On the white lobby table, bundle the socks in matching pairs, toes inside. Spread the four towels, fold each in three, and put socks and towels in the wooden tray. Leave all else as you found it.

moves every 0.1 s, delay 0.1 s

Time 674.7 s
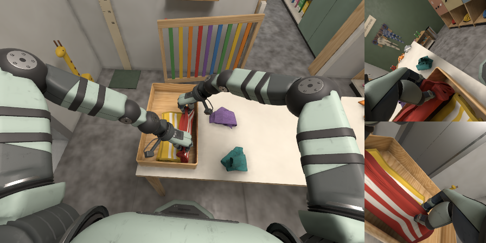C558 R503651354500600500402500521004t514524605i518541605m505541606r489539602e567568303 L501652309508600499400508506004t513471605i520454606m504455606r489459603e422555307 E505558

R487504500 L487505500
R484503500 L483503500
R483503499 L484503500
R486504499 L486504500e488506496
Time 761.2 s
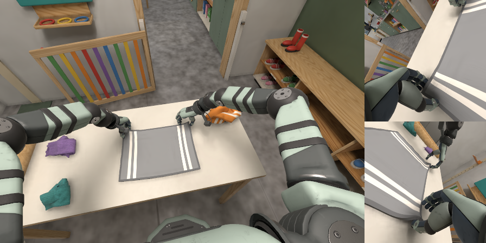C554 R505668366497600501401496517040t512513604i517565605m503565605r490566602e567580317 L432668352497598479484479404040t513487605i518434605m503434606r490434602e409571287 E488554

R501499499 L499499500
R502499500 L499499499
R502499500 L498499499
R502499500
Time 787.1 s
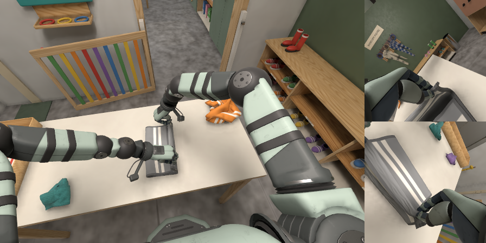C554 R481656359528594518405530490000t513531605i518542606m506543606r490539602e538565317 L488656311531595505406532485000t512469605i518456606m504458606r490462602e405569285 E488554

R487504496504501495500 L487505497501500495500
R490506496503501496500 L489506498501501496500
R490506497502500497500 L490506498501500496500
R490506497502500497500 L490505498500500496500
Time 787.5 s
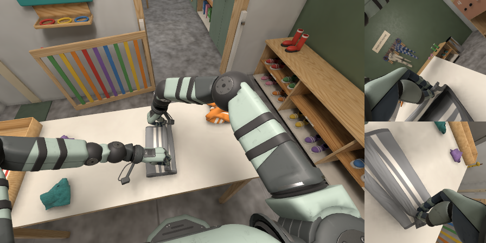C554 R476657358535591522408537493000t513531605i518542605m506543606r490539602e528566315 L483658310538592506409539487000t512469605i518456606m504458606r490462602e400573281 E488554

R490506497503501497500 L489506497500500497500
R491506497502501497500 L491507498501500498500
R493507497 L493508498501500498500
R495508498501500499500 L495508498500500498500
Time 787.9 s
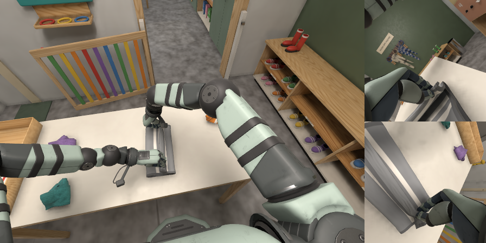C554 R471660358539589524409542495000t513531605i518542605m506543606r490539602e521569313 L479661309542590507411543487000t512469605i518456606m504458606r490462602e397577278 E488554

R495508498502500499500 L495508499
R495508498 L495508499500500499500
R495507498501500499500 L495507499501500499500
R498505498 L497505498501500499500
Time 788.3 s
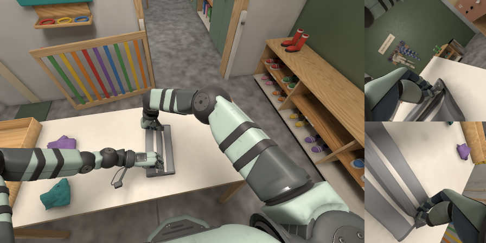C554 R469664357540588525410543496000t513531605i518542605m506543606r490539602e517573311 L476664309544589506412545487000t512469605i518456606m504458606r490462602e396580277 E488554

hold
hold
hold
R501499499
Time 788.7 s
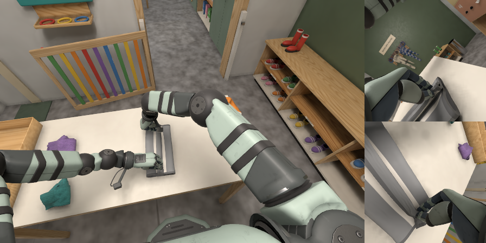C554 R468665357541588526410543496000t513531605i518542605m506543606r490539602e516575310 L475665309545589507412546487000t512468605i518456606m504458606r490462602e396581277 E488554

hold
L502499500
hold
hold
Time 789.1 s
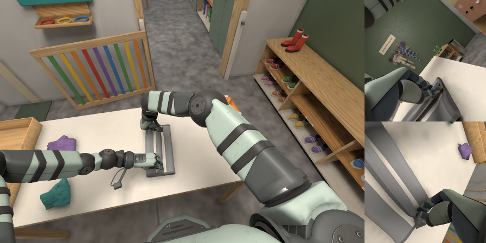C554 R468665357541588526410543496000t513531605i518542605m506543606r490539602e515575310 L476665309545589507412546487000t512468605i518456606m504458606r490462602e396581277 E488554

hold
Rt503526488i498486494m498492496r499502501 Lt504473487i498516493m500506496r500498500
Rt501509496i499501499m498504499r499510502 Lt502491496i499501499m499494499r499488502
R500498499499500500500t500488500i500519501m498520501r498524501 L500499499t500514500i500483500m499483501r499476501
Rt500480500i500524501m499525501r499523500 Lt500522500i499478500m500480500r499474500
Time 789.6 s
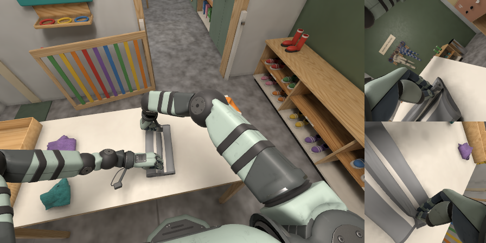C554 R468665357541588526410543496000t513531605i518542606m504543605r489541603e515575310 L476665309545589507412546487000t512468605i518456606m504456605r489459603e396581277 E488554

R501499498499500499500t500477500i500523499m499520500r501516499 L500498499t501524500i499479499m500484500r501482499
R501499498t500487500r502508499 Lt500513500i500487499m500488499r501491498
Ri500505499r501506499 L500499499i500495499r501496499
R501498499499500501500 L500499499t500499500
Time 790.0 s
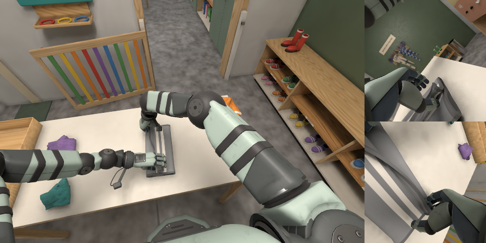C554 R467665357542588524410544495043t513511604i518567606m503567606r489564603e514575309 L475665309545589507412546487042t513489605i517433606m503436605r489434603e396581277 E488554

R500497499498500502500t500501500 L500498499499500502500t500499500m500499500r500499500
R500496499498500503500 L500496499499500503500
R500496498498500503500 L500496499500500504500
R500496499498499504500 L499496499500500504500
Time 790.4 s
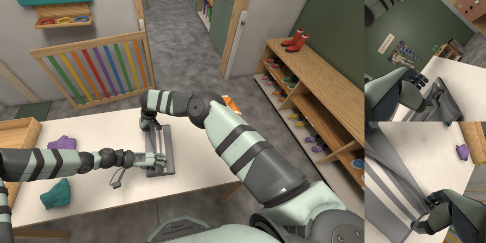C554 R467664357540589522409542494044t513511604i518568606m503568605r489568602e515575310 L475664309543590506411544487045t513489605i517432605m503432605r489432602e396579277 E488554

R500495498498499504500 L499496498499500504500
R500494499498499504500 L500495499499500505500
R501488499496499507500 L500488499499500508500
R501481499493499511500 L501482499498500512500
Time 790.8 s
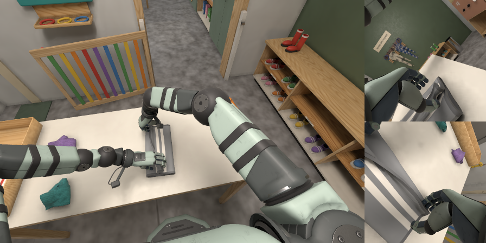C554 R466662357534592519407536491044t513511604i518568606m503568605r489568602e519573312 L474662309536593505408536486045t513489605i517432605m503432605r489432602e396573278 E488554

R501477500492499513500 L501478499498500514500e506467502
R501478500493499513500 L501479499498500514500
R501486499496499508500 L500487498499500509500
hold
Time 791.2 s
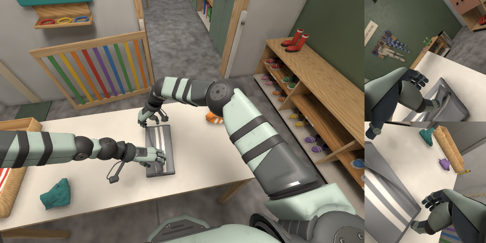C554 R465654357518598511403520487044t513511604i518568606m503568605r489568602e527571315 L473655309520598503403520485045t513489605i517432605m503432605r489432602e398562278 E488554

hold
hold
L501499500
hold
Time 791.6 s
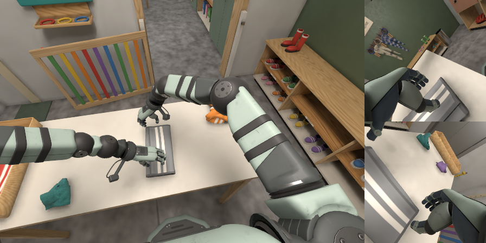C554 R465653357516598510402517487044t513511604i518568606m503568605r489568602e528570315 L473654308517598503403517485045t513489605i517432605m503432605r489432602e399560278 E488554

R503499498
R503499498
R503499499
hold
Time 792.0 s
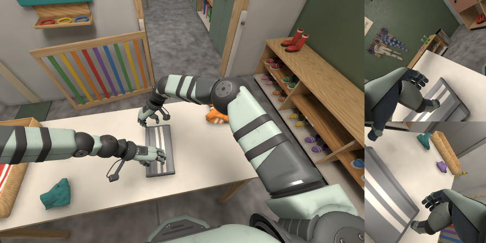C554 R465653357516598510402517487044t513511604i518568606m503568605r489568602e528570315 L473654309517598503403517485045t513489605i517432605m503432605r489432602e399560278 E488554

hold
R499507498498502503500t500501500m500499500r500499500 L497507498500501501500t500499500i500501500m500501500r500501500
R496514497497504505500t500504500i500496500m500495500r500496500 L493515498500501502500t500496500i500504500m500504500r500504500
R495518497496505506500i500495500r500495500 L491519498499501503500t500495500i500505500m500505500r500505500
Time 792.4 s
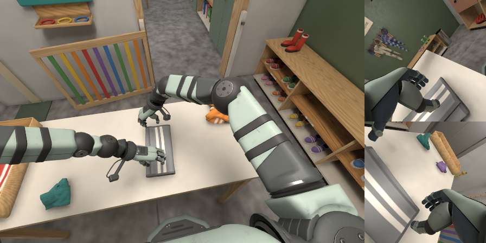C554 R465654357515599509402516487044t513511604i518568606m503568605r489568602e529571316 L472655309517599503402517486044t513489605i517432605m503432605r489432602e399561279 E488554

R494518498496504507500t500501500i500499500m500499500 L491518498499501503500t500493499m500502500
R495518497496504507500t500507499i500496499m500498499 L492518498500501503500t500499500i500501500m500501500r500501500
R496517497497504506500t500501500i500498500m500499500 L493518498500501502500t500497500i500502500m500501500r500501500
R498516497498503504500t500502500i500497500 L495516498500501502500t500501500i500501500
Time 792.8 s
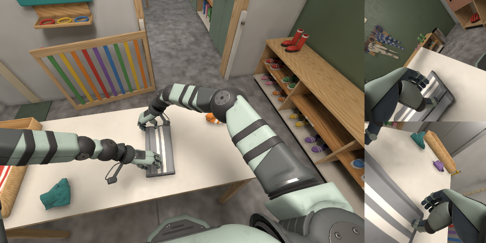C554 R462663356506600502400506493037t513515604i518564605m503564605r489564602e530580316 L468663308513599501402513487035t513483604i517437605m503436605r489436602e400564280 E488554

R499513498t500499500i500500501 L499513498
R500507498t500499500i500501500 L501508499
Ri500501500
hold
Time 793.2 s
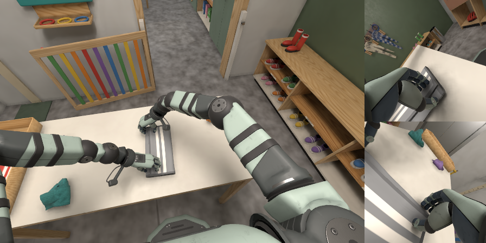C554 R461668355503600500400503496034t513516604i518563606m503563605r489563602e529585315 L467669307511599501401511488034t513484604i517437605m503437605r489437602e401568281 E488554

hold
R502501499 L501501499
R502504499 L500503500
R501505499 L500505500
R501505499 L501505499
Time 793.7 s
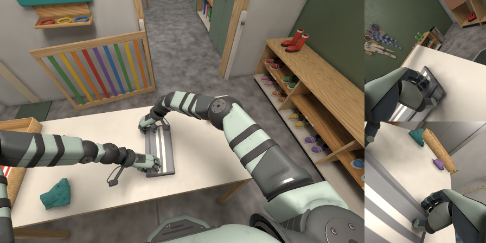C554 R461669355503600500400503496034t513516604i518563606m503563605r489563602e528586315 L467670307511599501401511488035t513484604i517438605m503437605r489437602e401569282 E488554

R501505498 L501505499
R501505498 L501505499
hold
R502505499t500500501 L500504499r500499500
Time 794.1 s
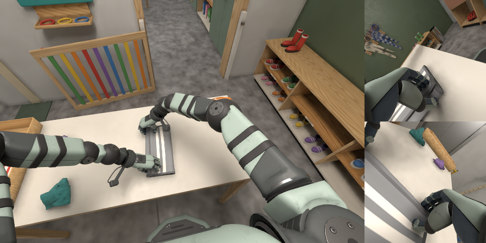C554 R461670356503600501400503496035t513516604i518563606m503563605r489563602e527587315 L467671308512599502401512488034t513484604i517438605m503438605r489437602e401570283 E488554

Li501498501m500499501
hold
Rt500501500i500497500m500498500r500499500 Lt500499501i500500501m500501501r500501500
R502504499t500505500i500494500m500495500r500495500 Lt500496500i500504500m500505500r500505500
R502503499i500494500m500495500 Li500506500
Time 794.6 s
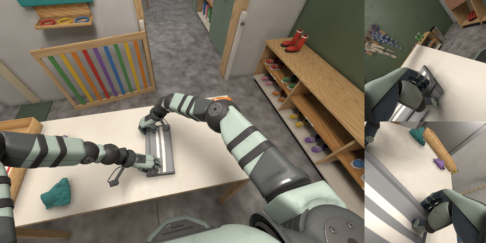C554 R461670356503600501400503495034t513515605i518562606m503562605r489563602e527587315 L467671308512599502401512488033t513484604i518438606m503438605r489437602e401570283 E488554

Ri500494500m500495500r500495500 L500504499t500495500i500506500m500505500r500505500
Rt500505500i500494500m500495500r500495500 Lt500496500i500506500m500505500r500505500
Rt499505500i500493500m500494500 Lt500496500i500507499m500505500r500505500
Rt499506500i500493500m500494500r500495500 Lt500496500i500508499m500505500r500505500
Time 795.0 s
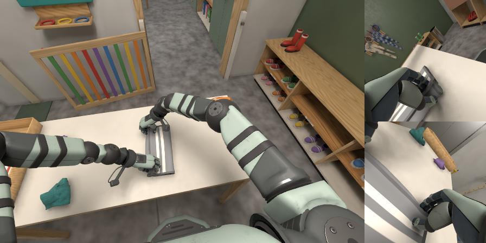C554 R461670356503600501400503496026t513517605i518555606m503557606r489557602e526587315 L467671308512599502401512488025t512480604i517442606m503442605r489443602e401570283 E488554

Rt500501500i500493500m500494500r500495500 Lt500495500m500506500r500505500
Ri500492499m500494499 Li500506500m500505500r500505500
Ri500492499m500494499r500495500 Lt500495500i500500499m500506500r500506500
Ri500492499m500494500r500495500 Lt500494500i500499500m500506500r500506500
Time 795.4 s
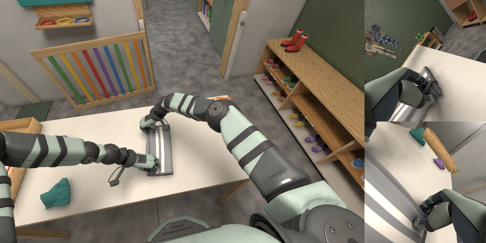C554 R461670356503600501400503495019t513517605i518548606m503550606r489552602e527587315 L467671308512599502401512488017t512476605i517447606m503447606r489448602e401570283 E488554

Ri500493499m500495500r500495500 Lt501493500m500504500r500506500
Ri500494498m500494499r500495500 Lt501493499m500501499r500506499
Rm500494499r500495500 Lt501491499r500507499
R502504499m500494499r500495500 Lt501493499r500507499
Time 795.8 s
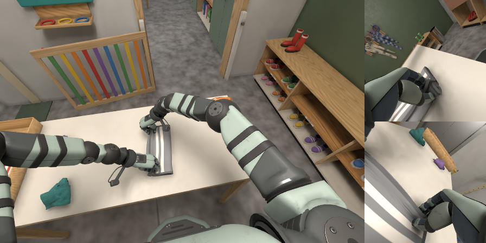C554 R461670356503600501400503495013t513516605i518539605m503544605r489545602e527587315 L467671308512599502401512488014t512473605i517446606m503448606r489454603e401570283 E488554

Rt500507499i500499500m500498500r500494500 Lt502487496i500506498m500505499r501500499
Rt501518497i499495498m501498498 Lt503476490i500513496m501509497
Rt502529492i498490495m501495497 Lt504468484i499518493m501511496
Rt503535487i497485492m501492495 Lr501503499
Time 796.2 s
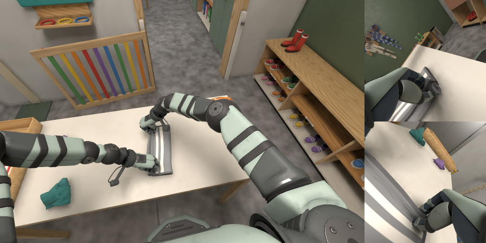C554 R461670356503600501400503495009t513517605i518537604m503541605r489540603e527587315 L467671308512599502401512488009t512469605i517447605m503448605r489454603e401570283 E488554

Rt503533487 Lr500504498
Rt503532487m501492496
Rt503532487m501491496
R501502499t503533487 L498503499
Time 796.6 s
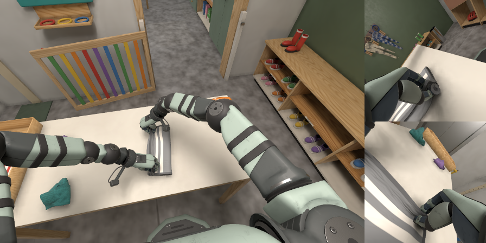C554 R461670356503600501400503496004t513522604i518537604m504540604r489539602e527587315 L467671308512599502401512488006t512468604i516449605m504449605r489455602e401570283 E488554

R502499499 L499500499r501503499
R502497499m502492496 L500497499
R502495499t503533486 L501495498
R503493499m502491495 L502493498
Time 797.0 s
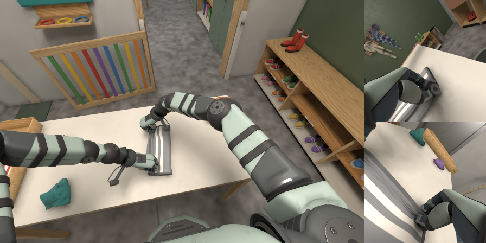C554 R461670356503600500400503495002t513523605i518538604m502538605r489539602e528586315 L467670308511599501401512488006t512468604i516449605m504450605r490455602e402569282 E488554

R503491499t503533486 L502491498
R504488499e505497502 L504489499r500503499
R507484499i497484491 L507486499
R509482499 L509482499
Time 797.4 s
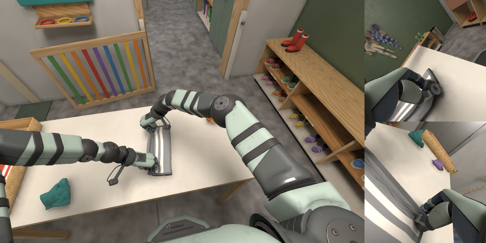C554 R462666356503600500400503496002t513524605i518538604m504539605r489539602e531583316 L468667308511599501401511488006t512468604i515449605m504450605r490456602e402566282 E488554

R510480499 L510480499
R510480499 L510480499
R509480500 L510480500
R509480500 L510481500
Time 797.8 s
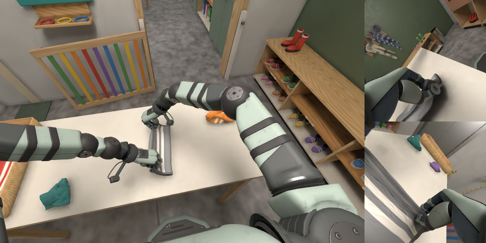C554 R466658355502600500400502496002t513524605i518539604m504539605r489539602e537577318 L471659308511599501401511488006t512468604i515449605m504450605r489456602e402560281 E488554

R509480500 L510481499e500492498
R508478498500499500500 L509478498500499500500m500509496e499489496
R505473495500498500500 L507473496500498501500
R502468493500496501500 L506469494500497502500
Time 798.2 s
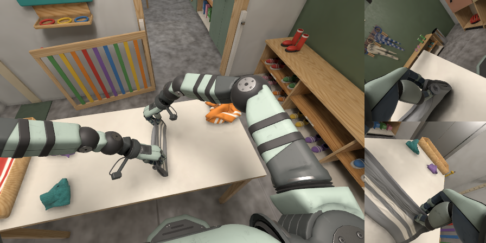C554 R469650356502600500400502495002t513524605i518539604m504539605r489539602e541571318 L475651308511599501401511487006t512468604i515449605m504450605r489456602e403556280 E488554

R501466493500496501500 L506467493500496502500
R500467493500496501500 L506467494500496502500
R500467494500496501500 L506467494500496502500
R501474495500497501500e503489498 L505474495499497502500
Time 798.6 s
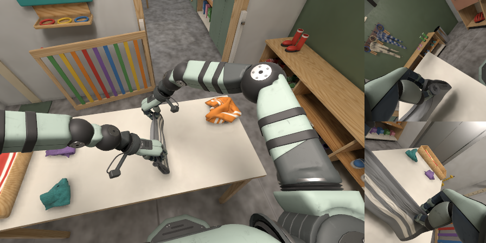C554 R469636353501600501401501490002t514524605i518539604m504539605r489539602e545562318 L478637306508600502402509482006t511468604i515449605m503450605r489456602e403545275 E488554

R501486497e501496499 L503486497
R501496498e498501500
Re497504501
hold
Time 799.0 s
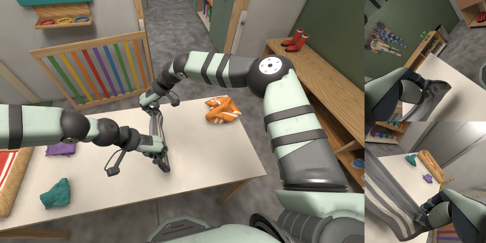C554 R469629352500600501401500487002t514524605i518539604m504539605r489539602e546558317 L479630305507600501402507480006t511468604i515450604m503450605r489456602e403539273 E488554

L501500498
hold
hold
hold
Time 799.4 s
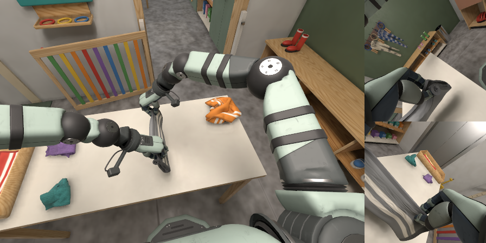C554 R469630352500600501401500487002t514524605i518539604m504539605r489539602e547559317 L479630305507600501402507480006t511468604i515450604m503450605r489456602e404540273 E488554

R499500500
hold
hold
R501499499
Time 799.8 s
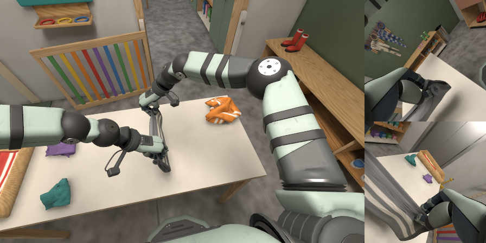C554 R469630352500600501401500487002t514524605i518539604m504539605r489539602e546559317 L479630305507600501402507480006t511468604i515450604m503450605r489456602e404540273 E488554

hold
hold
hold
hold
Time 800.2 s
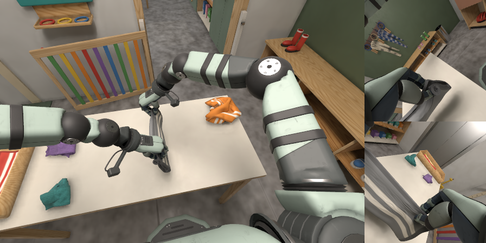C554 R469630352500600501401500487002t514524605i518539604m504539605r489539602e546559317 L479630305507600501402507480006t511468604i515450604m503450605r489456602e404540273 E488554

R501491499 L501492499
R501484499 L501484499
R501480499500499500500 L501480498
R501481499 L500481498
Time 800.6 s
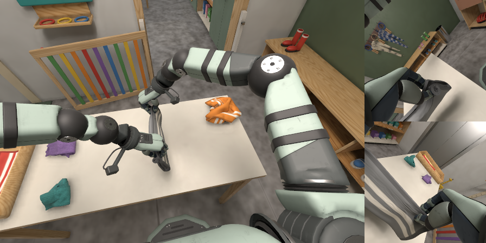C554 R469626352500600500401500487002t514524605i518539604m504539605r489539602e546557317 L479626305507600501402507480006t511468604i515450604m503450605r489456602e404538271 E488554

R500488499 L500488499
hold
hold
hold
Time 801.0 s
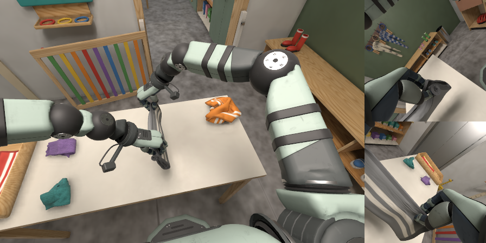C554 R469622352500600500401500487002t514524605i518539604m504539605r489539602e546555316 L479622305507600501402507480006t511468604i515450604m503450605r489456602e403535269 E488554

hold
hold
hold
hold
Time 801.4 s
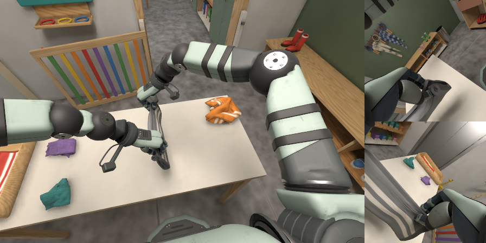C554 R469622352500600500401500487002t514524605i518539604m504539605r489539602e546555316 L479622305507600501402507480006t511468604i515450604m503450605r489456602e403535269 E488554

hold
R501499499 B500502500
B500508500
B500516500
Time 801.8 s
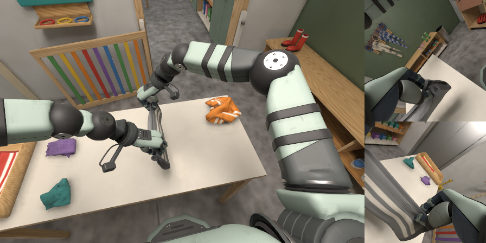C554 R469622352500600500401500487002t514524605i518539604m504539605r489539602e546555316 L479622305507600501402507480006t511468604i515450604m503450605r489456602e403535269 E488554

B500523500
B500528499
B500534499
B500540499
